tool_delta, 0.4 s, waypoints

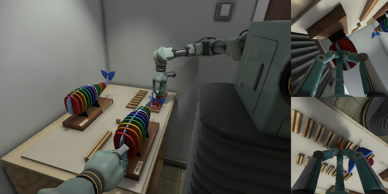R 92 408 896, 0 100 0, -29 0 -96, 0, tips 0 -9 147, 5 5 146, -6 5 145. L -64 357 352, 28 36 89, -95 1 30, 0, tips 0 11 145, 5 -3 145, -5 -2 145. Base. Camera 472, 1 43 90, 100 -1 0

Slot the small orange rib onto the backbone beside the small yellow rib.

R500520416500500500524t500525484i475484478m525484478 L500500500500500500525t500478486i473516475m527515475
